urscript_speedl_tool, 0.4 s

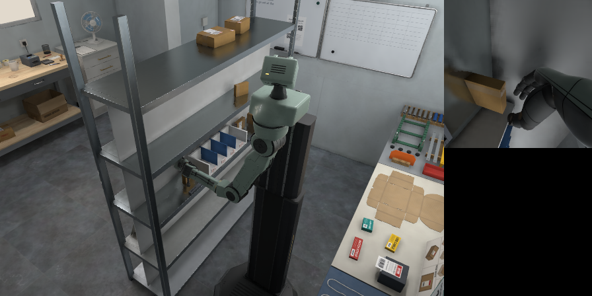R -219 1310 1634, 34 50 80, -92 0 39, 47, tips 19 23 149, 31 89 150, 8 89 150, -13 49 80. Base. Camera 1440, 0 58 81, 100 -1 0

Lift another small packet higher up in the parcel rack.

speedl(in_tool([0.095, 0.004, 0.047, 0.02, 0.00, 0.01]), a=5)
rq_move(151)
set_thumb([0.000, 0.000, 0.000])
set_index([0.000, 0.000, 0.000])
set_middle([0.000, 0.000, 0.000])
set_ring([0.000, 0.000, 0.000])
set_base([0.000, 0.000, 0.000])
